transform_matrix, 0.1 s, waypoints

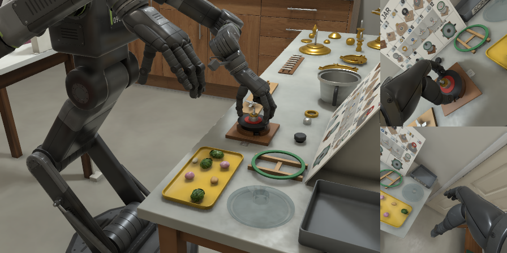R 424 -379 320, 0 0 -100, 100 0 0, 96, tips 15 -12 123, 21 106 124, 4 106 125, -13 107 122, -28 104 102. L 444 72 59, 0 0 -100, -100 9 0, 65, tips 15 -7 125, 23 -87 126, 7 -87 125, -10 -41 61, -21 -39 56. Base. Camera 766 -984 584, -40 80 -46, 90 44 -3
right matrix: -0.002 1.000 -0.002 0.424 1.000 0.002 0.000 -0.379 0.000 -0.002 -1.000 0.320; gripper: 0.096; thumb: 0.015 -0.012 0.123; index: 0.021 0.106 0.124; middle: 0.004 0.106 0.125; ring: -0.013 0.107 0.122; little: -0.028 0.104 0.102
left matrix: -0.092 -0.996 0.001 0.444 -0.996 0.092 0.001 0.072 -0.002 -0.001 -1.000 0.059; gripper: 0.065; thumb: 0.015 -0.007 0.125; index: 0.023 -0.087 0.126; middle: 0.007 -0.087 0.125; ring: -0.010 -0.041 0.061; little: -0.021 -0.039 0.056
base: 0.000 0.000 0.000

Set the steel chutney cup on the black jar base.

right matrix: 0.000 1.000 -0.002 0.424 1.000 0.000 0.001 -0.379 0.001 -0.002 -1.000 0.320
left matrix: -0.084 -0.996 0.003 0.444 -0.996 0.084 0.000 0.072 -0.001 -0.003 -1.000 0.059; thumb: 0.015 -0.006 0.125; ring: -0.010 -0.039 0.063; little: -0.021 -0.039 0.057
